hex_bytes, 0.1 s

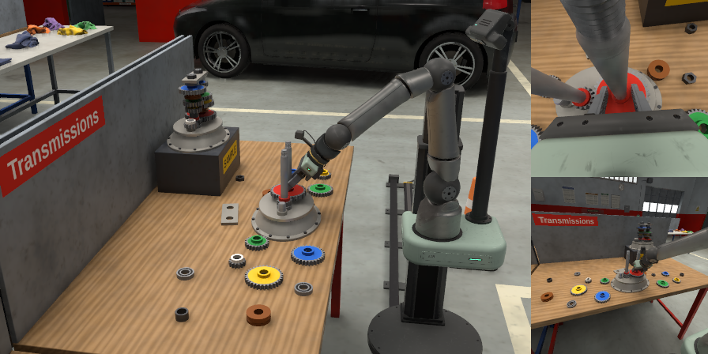R 59 762 1725, -66 74 13, 20 0 98, 42. Camera 863, -1 39 92, 100 2 0

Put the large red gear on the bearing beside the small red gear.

8008008008008008009EF
